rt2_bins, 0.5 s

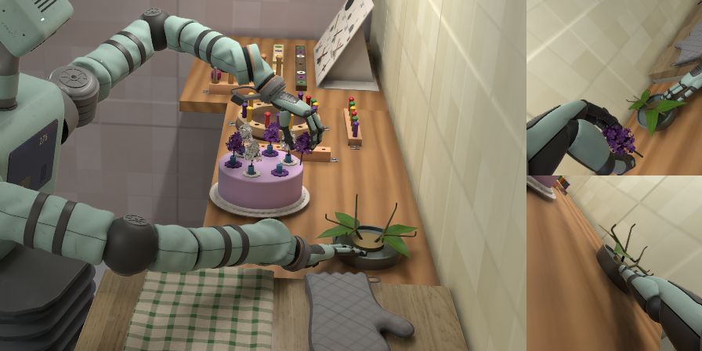R 651 139 -19, 25 25 -94, 65 67 35, 24, tips 47 87 62, 22 120 81, 4 129 86. L 552 340 175, 25 -6 -97, -95 15 -26, 32, tips 12 -14 104, 20 -60 105, 5 -59 105. Base. Camera 837 -1318 857, -20 89 -41, 97 23 4

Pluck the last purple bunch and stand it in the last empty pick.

0 128 128 128 128 128 128 182 128 128 128 128 129 128 129 129 128 90 157 118 127 131 128 200 128 128 128 128 128 128 128 128 128 128 128 128
